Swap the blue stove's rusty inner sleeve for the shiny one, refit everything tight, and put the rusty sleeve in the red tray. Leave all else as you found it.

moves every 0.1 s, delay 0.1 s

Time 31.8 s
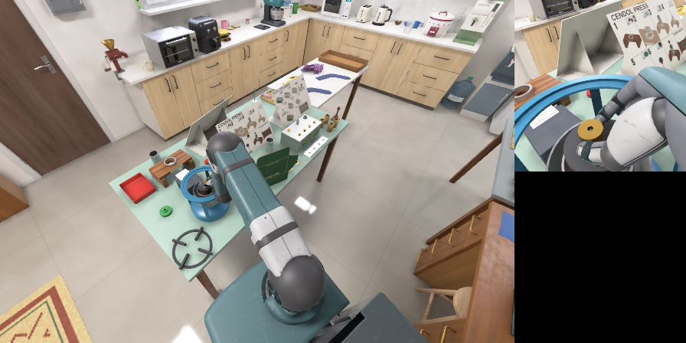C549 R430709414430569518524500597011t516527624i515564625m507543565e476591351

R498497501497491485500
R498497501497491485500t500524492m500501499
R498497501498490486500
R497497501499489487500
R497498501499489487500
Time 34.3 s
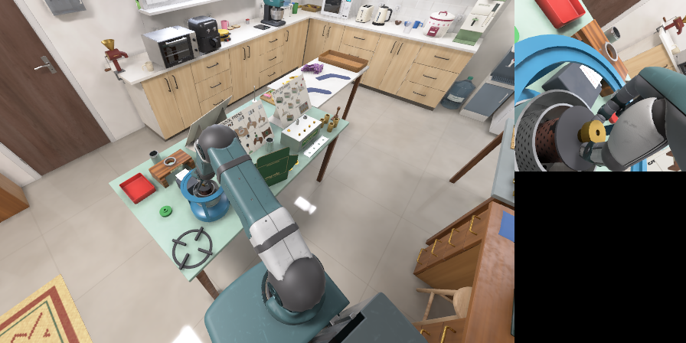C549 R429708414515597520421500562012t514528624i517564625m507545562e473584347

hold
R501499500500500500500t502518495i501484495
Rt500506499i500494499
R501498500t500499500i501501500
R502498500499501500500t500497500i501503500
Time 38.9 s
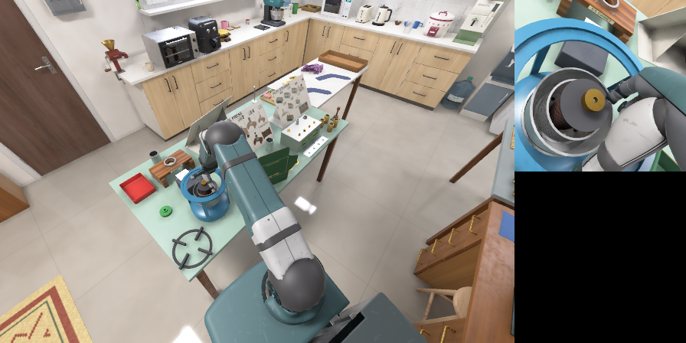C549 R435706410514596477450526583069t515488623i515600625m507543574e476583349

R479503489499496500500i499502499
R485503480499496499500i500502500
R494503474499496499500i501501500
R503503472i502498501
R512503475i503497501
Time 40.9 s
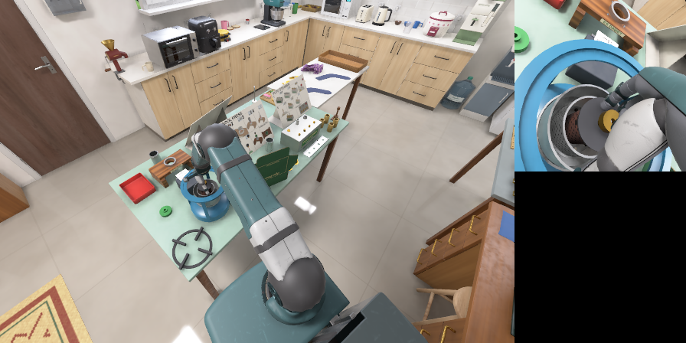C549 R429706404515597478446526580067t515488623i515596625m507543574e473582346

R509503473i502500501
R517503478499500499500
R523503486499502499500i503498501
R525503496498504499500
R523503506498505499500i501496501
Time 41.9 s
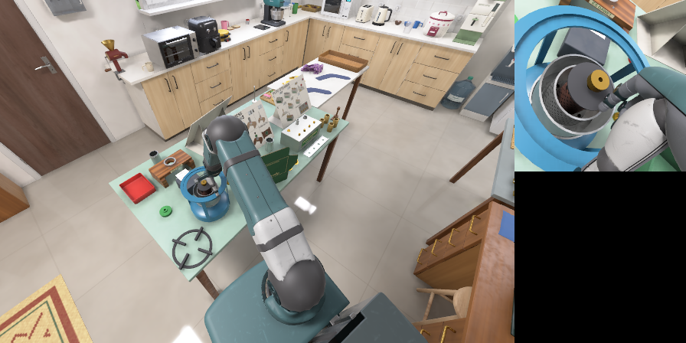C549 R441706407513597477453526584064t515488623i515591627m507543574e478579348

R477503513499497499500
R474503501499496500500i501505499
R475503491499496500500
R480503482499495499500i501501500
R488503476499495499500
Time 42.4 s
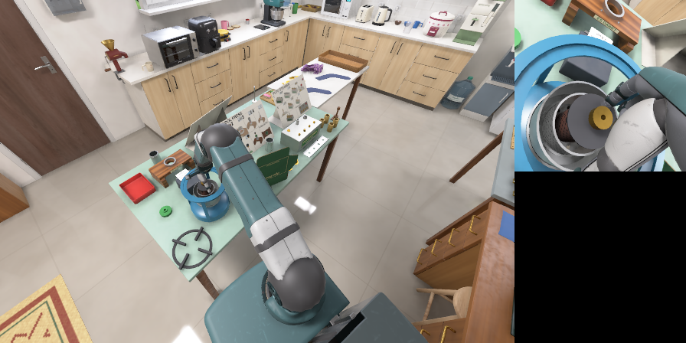C549 R430706407514596478447526581067t515488623i515596625m507543574e473583347

R498503472i501500501
R507503472
R516503476i502498501
R522503483499501499500
R525503493498503499500
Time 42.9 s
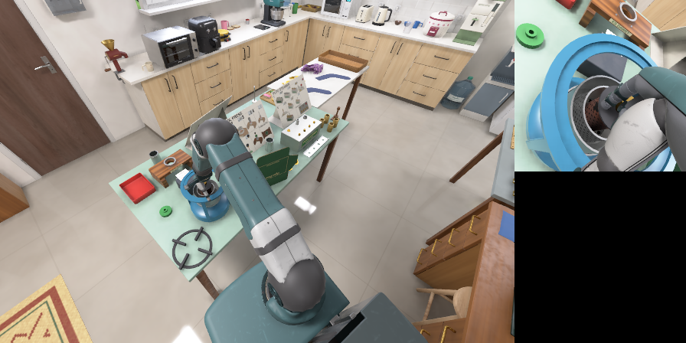C549 R435706396514597479446525580068t515488623i515598626m507543574e475575343

R524503504498505499500i502497500
R521503514498505499500
R514503522498504499500i500499500
R505503526499503499500i499499501
R495503527i499500501
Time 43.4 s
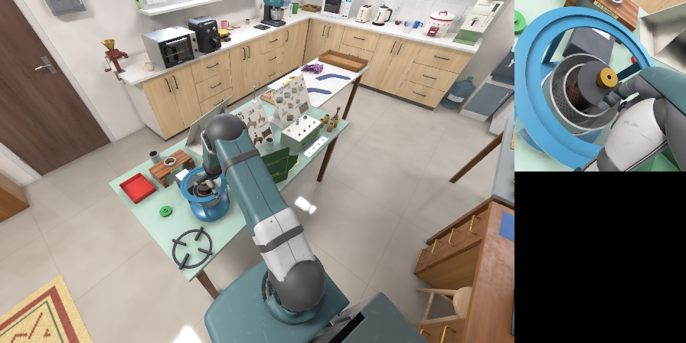C549 R443706404513597477453526584064t515488623i516591627m507543574e479577347

R485503523499499499500i500504499
R478503515499498499500i500506498
R473504504499496499500i501507498
R476502498499496499500i501508499
R486499497i502506499
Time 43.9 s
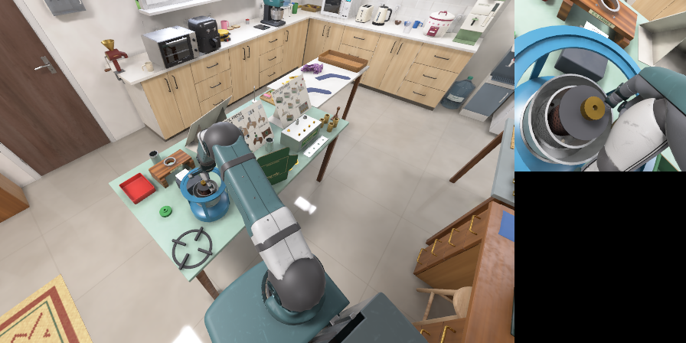C549 R433706410514596477449527582066t515488623i515594626m507543574e475584348

R494496498
R498492500i502503499
R500491499i500506499
R500495499500500500500i499506499
Ri499505499
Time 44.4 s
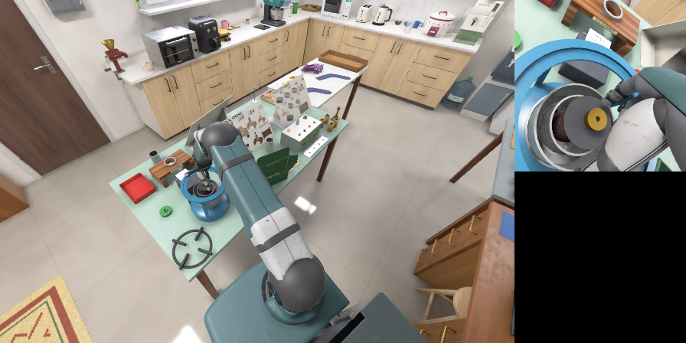C549 R431703410514596477449527582071t515488623i516604624m507543574e475582347

hold
hold
R500489500502504503500t500512502i499489502
R501481501503509506500t500517502i499483502
R502486501504512508500t500515501i500485501
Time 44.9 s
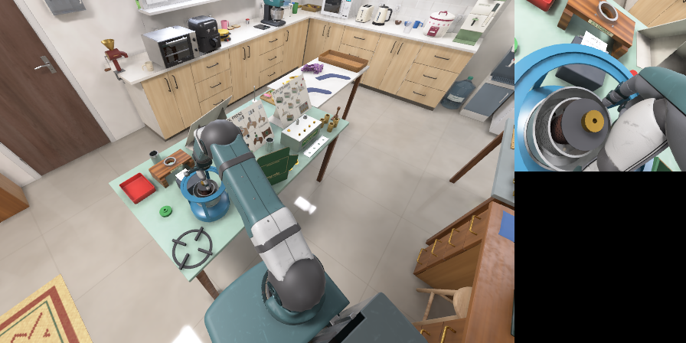C549 R431699410509597478453523585057t515497625i515595626m507543574e476578346

R501496501504513509500t500511500i500491500
R501501502504514510500i500495500
R501502502504514511500i500498500
R501502501504514511500t500510500i500492500m500500499
R502502500503513512500t500499500i500501500m500500501
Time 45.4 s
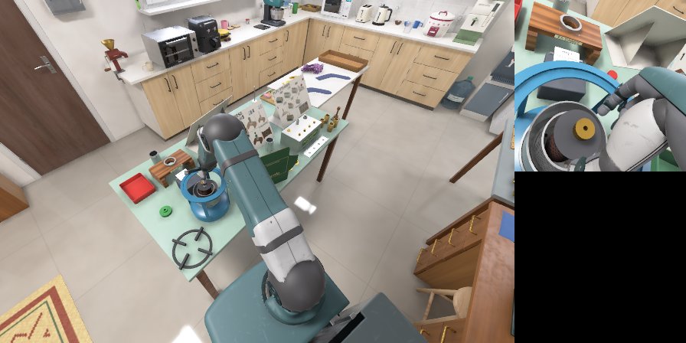C549 R431698411485598486473510596039t515510625i515584626m507543574e478575345

R502503501503513512500t500498500i500502500
R501503502503513512500
R501503501503512513500
R502503501503512513500
R502503501503511513500
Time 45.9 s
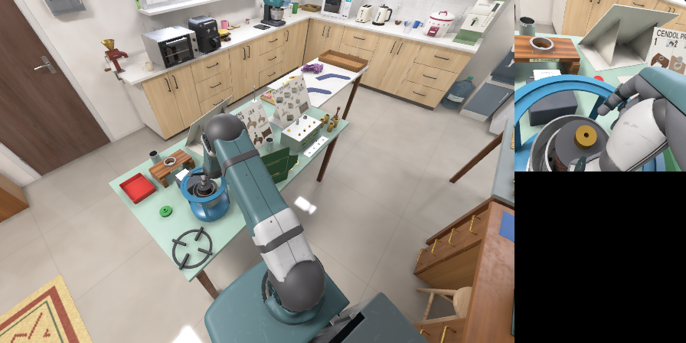C549 R431699412461592498496501600042t515508625i515586626m507543575e479576346

R501503501503511514500
R501503501503511514500
R501503501502510514500
R501504500502510515500
R501504501502510516500
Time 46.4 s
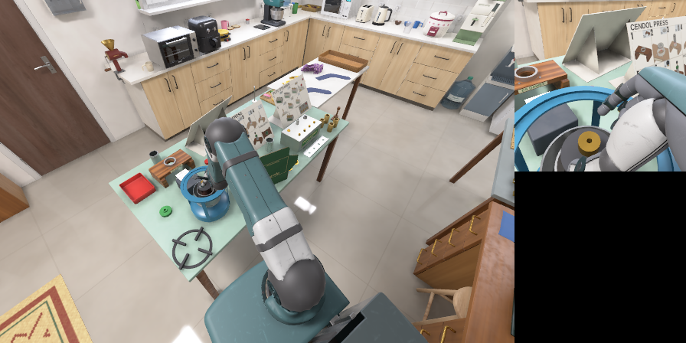C549 R430700413439578512516498599042t515508625i515586626m507543575e478581348

R501504501502509516500
R501503501502508514500
R501502500501505509500
R500501500
hold
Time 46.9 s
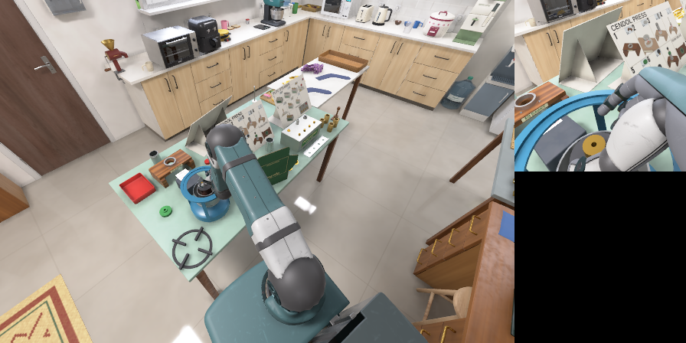C549 R430701413426564521527500596042t515508625i515586626m507543575e477586350

hold
R500509500t500505500i500496500
R499517500t500501500i500499500
R499517501t500511499i501489499m500500498
R500512501t500503500i500496500m499500500
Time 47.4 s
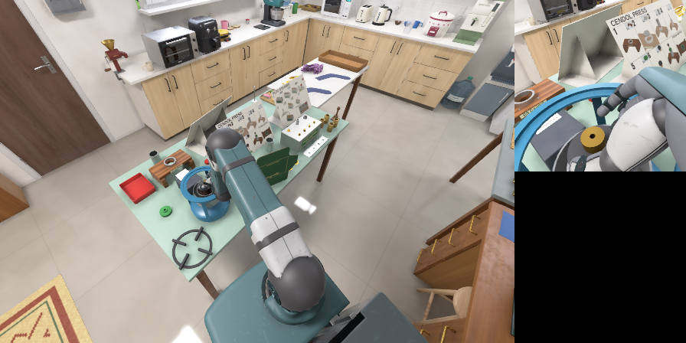C549 R430706414426564521527500596036t515512625i515582626m507543574e476591351

R501507500t500503500i500495500
Ri500498500m500500501
R500500500t501512498i501486498m500500498
R500500500500500500500t500503500i500498500m501500500
Rt500506499i500494499m500500499
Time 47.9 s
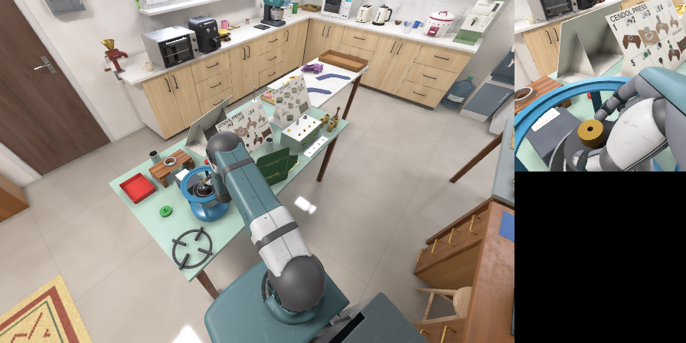C549 R430708414426564521527500596021t516521624i516570625m506543573e476592352

Rt499502501i499498501m500500501
hold
Rt500503500i500497500
Rt500505500i500494500
Rt500505500
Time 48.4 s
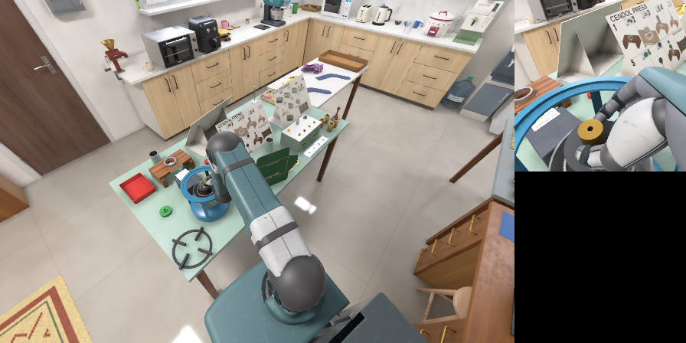C549 R430708414426564521527500596016t515524624i515567625m506543574e476593352

Rt500504500i500495500
Ri500497499
Rt500508498i501491497m500500498
Rt501514496i502486495m500500497
Rt501516495i502485495m500500497
Rt501516495i502485495m500500497
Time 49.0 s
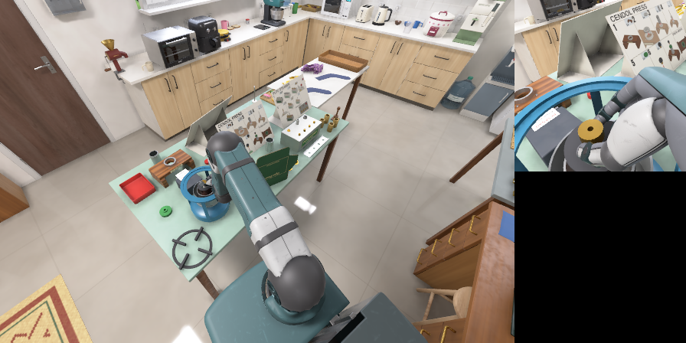C549 R430708414426564521527500596012t515527624i515563625m506543572e476593352

R500499500t501516496m500500497
Rm500500497
Rm500500497
hold
R500498500m500500497
R500496500
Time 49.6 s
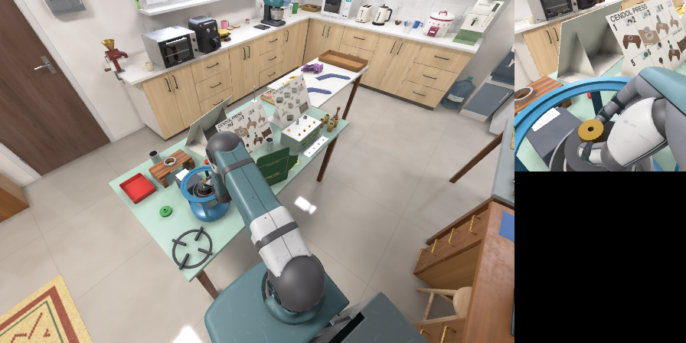C549 R430708414426564521527500596012t515527624i515563625m506544567e476592352

R500493500m500500497
R500490500
R500487500
R500484499t502516496m500501499
R500481499
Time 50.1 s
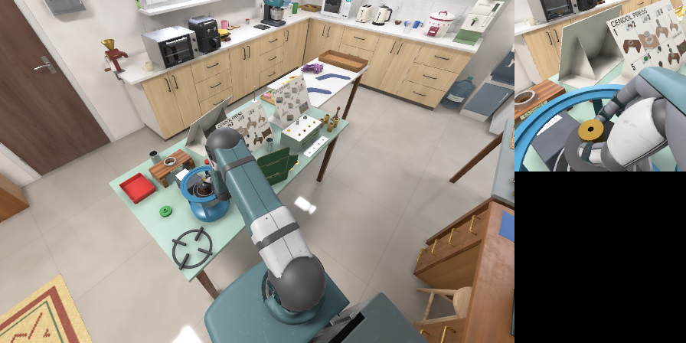C549 R430702414426564521527500596012t515527624i515563625m507544563e477587350

R500481500
R500488500
hold
hold
hold
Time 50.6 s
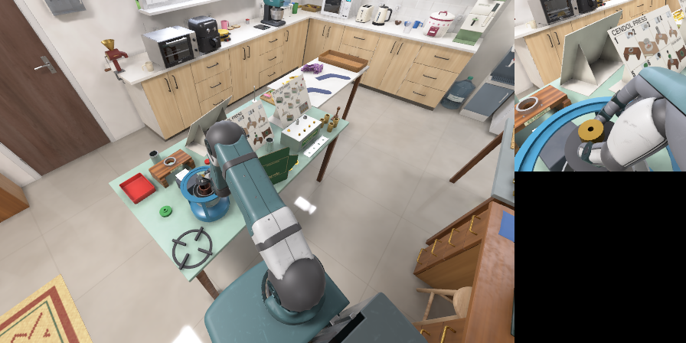C549 R430697414426564521527500596012t515527624i515563625m507544563e478583349

hold
R509498499500501500500
R519496499500503500500
R531494498500505500500
R540493497500506500500
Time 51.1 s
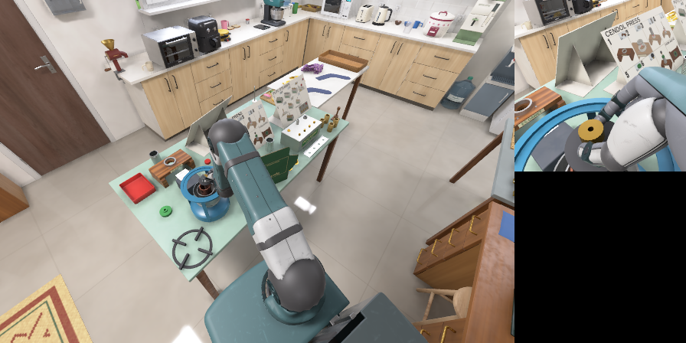C549 R437696413427564524531500595012t515527624i515563625m507544563e481580349

R547493496500508500500
R551492497500509500500
R553494497500509500500
R553496497500510500500
R550506497499509500500
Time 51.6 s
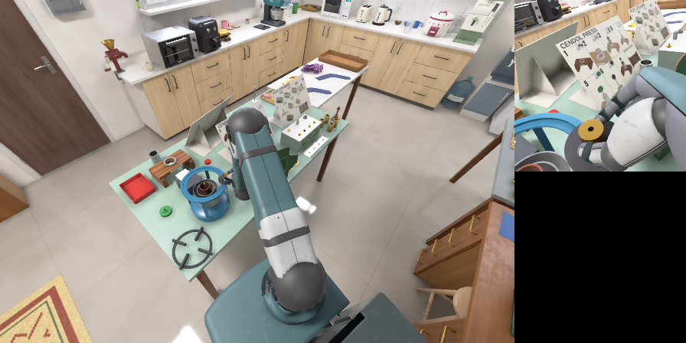C549 R464692412432564535546500589012t515527624i515563625m507544563e494574352

R546517497499509499500
R536532498500507499500
R526544499500505500500
R519550499500504500500
R516552499500503500500
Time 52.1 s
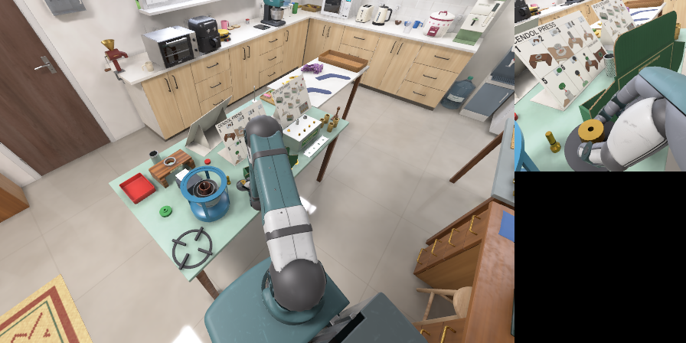C549 R481711411437565543556500583012t515527624i515563625m507544563e501591360

R513552499500502499500
R512551499500502499500
R510552499499502500500
R509551499499502500500
R507544499
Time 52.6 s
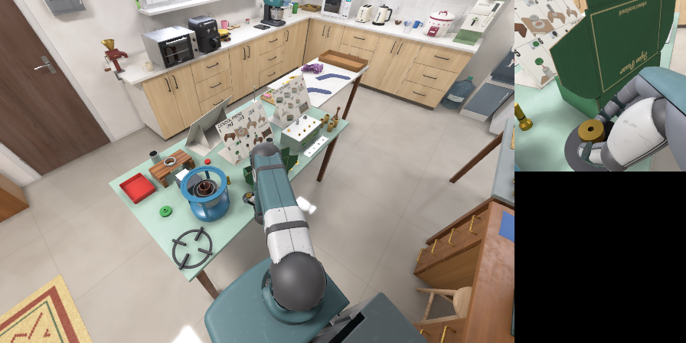C549 R487739411439566544559501581012t515527624i515563625m507544563e504619364

R505536500
R504527500
R503521500
R502515500500500500500
R501511499
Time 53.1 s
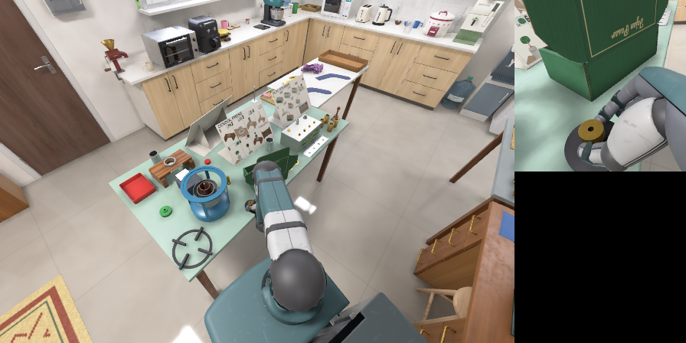C549 R488754411439566545560500580012t515527624i515563625m507544563e505633362

R501508500
R500507500
hold
hold
hold
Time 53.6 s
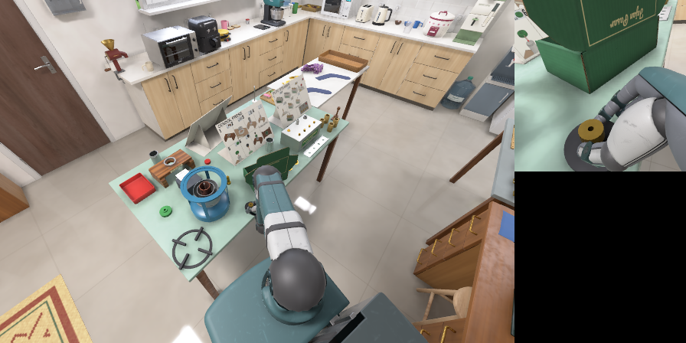C549 R488757411439566545560500580012t515527624i515563625m507544563e505636362

Rt502512497i502489497
R500499500t501504499i501496499
Rt500499500i500501500
R500498500t500497500i500503500
R501492500t500495500i500505500
R500483500t500484500i500518500m500499505
R499473499t500474500i500527500m500500506
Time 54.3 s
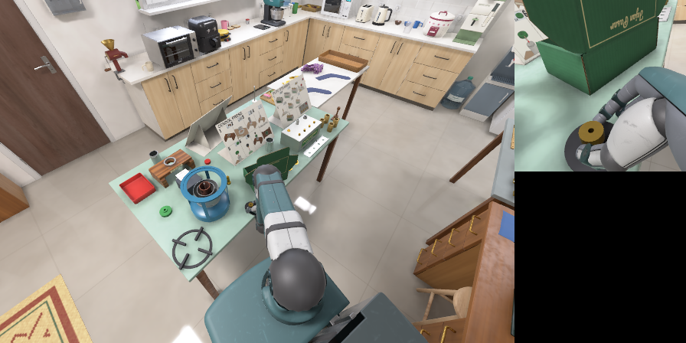C549 R488754411440566545560500580019t515522624i515568625m507544563e505632363

R497466497499499499500i500524500m500500507
R492459494499497499500m500500506
R486454491499496498500m500499505
R482452488499495498500
R480453486499494498500
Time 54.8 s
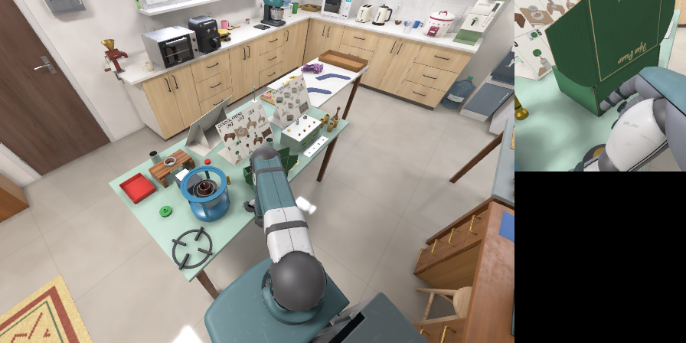C549 R485733408439568541556500583057t515498624i515595625m507543573e501609364

R479454486499493497500
R479455487498493497500
R477455488498493497500
R474456488499492497500
R469462489499491497500
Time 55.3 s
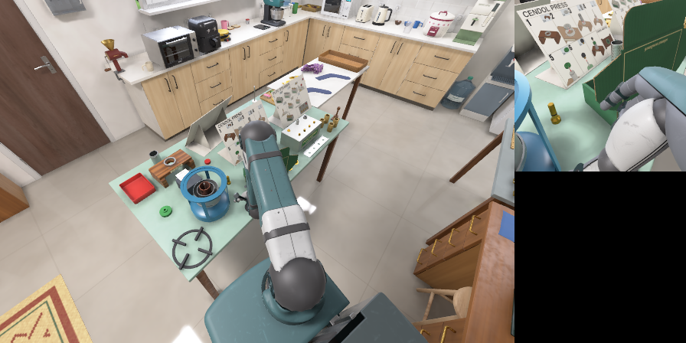C549 R474708400438572532545500589057t515498624i515595625m507543574e495582356

R463469494498490497500
R456484505498490497500
R452498515499490497500
R451506521499490497500
R452507523499491498500
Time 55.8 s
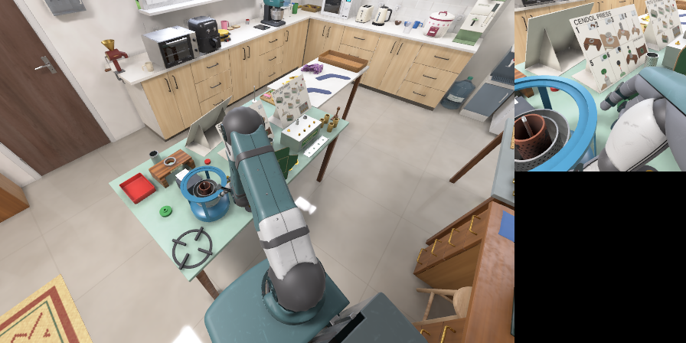C549 R453699402438576518528500596057t515498624i515595625m507543574e485575349

R456506522500493498500
R461506521500494498500
R468505519500496499500
R476503514500497499500
R487502507
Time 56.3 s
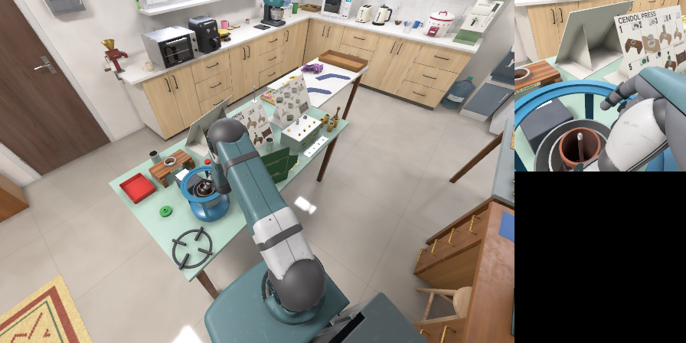C549 R432702412439579511517500599057t515498624i515595625m507543574e478582349

hold
hold
hold
R500512501500500500500t500505500i500495500
R500523501
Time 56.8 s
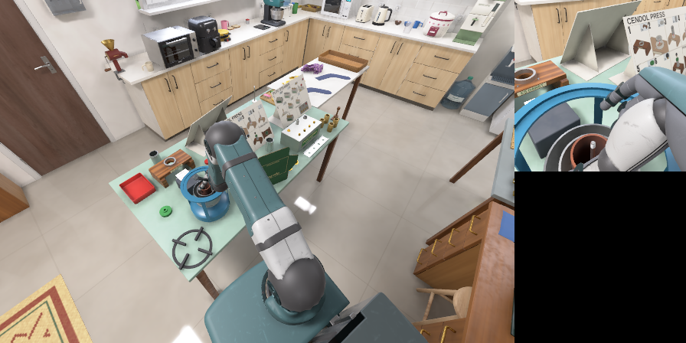C549 R429703414439579510516500599057t515498624i515595625m507543574e477584349

R501525501t500505500
R501519501t500504500i500496500
R501515500t500501500i500499500
R501511500
R500506500
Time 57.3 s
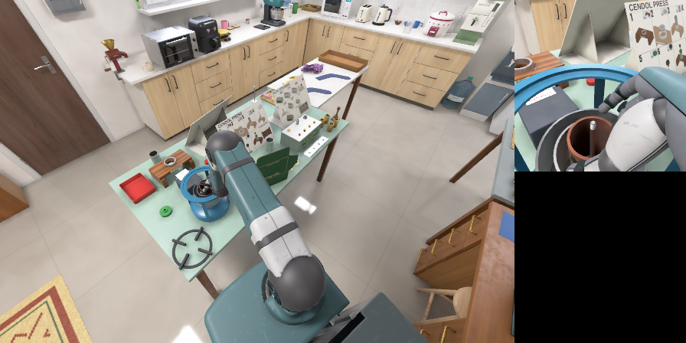C549 R429714414439579510516500599047t515504624i515589625m507543574e476593352

R500502500
hold
hold
Rt500505500i500495500
hold
hold
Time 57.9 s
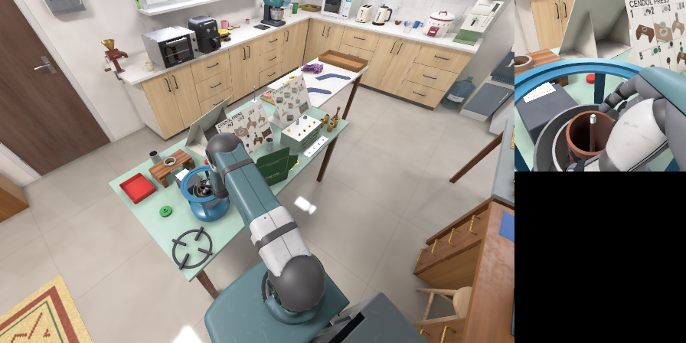C549 R429715414439579510516500599045t515506624i515587625m507543574e476594352

Rt500504500i500495500
Rt500504500i500495500
Rt500504500i500495500
Rt500504500i500495500
Rt500499500i500495500
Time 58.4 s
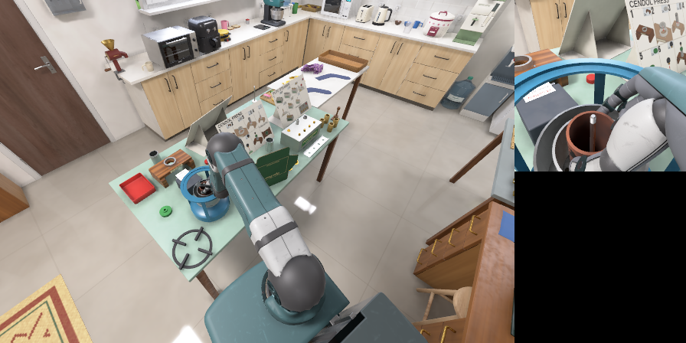C549 R429715414439579510516500599036t515511624i515580626m507543574e476594352

Rt500502500i500497500
Rt501509499i501492499m500501498
Rt501517498i501487498m500500497
Rt501517498i501486498m500500497
Rt500518498i501483497m500500497
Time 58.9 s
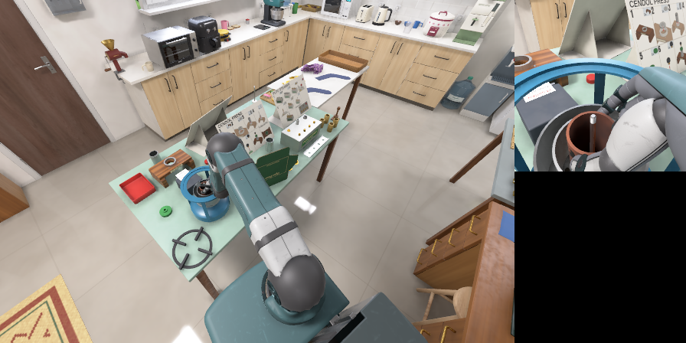C549 R429715414439579510516500599033t516513624i515578625m507543571e476594352

Rm500500497
Rm500500497
Rm500500497
hold
R500498500m500500497
R500495500
R500491500
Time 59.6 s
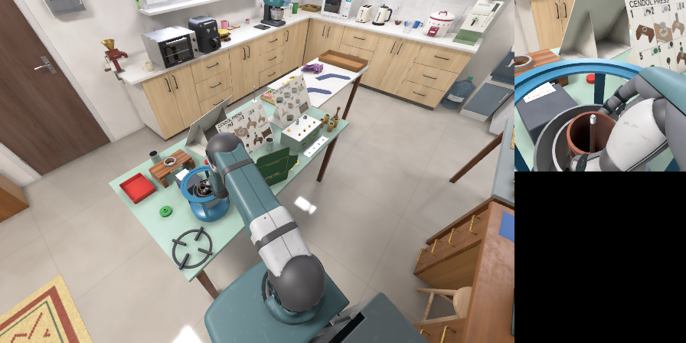C549 R429715414439579510516500599033t515513624i515578625m507544565e476593352

R501488500m500501498
R501483500
R500477500
R500471500
R500467499
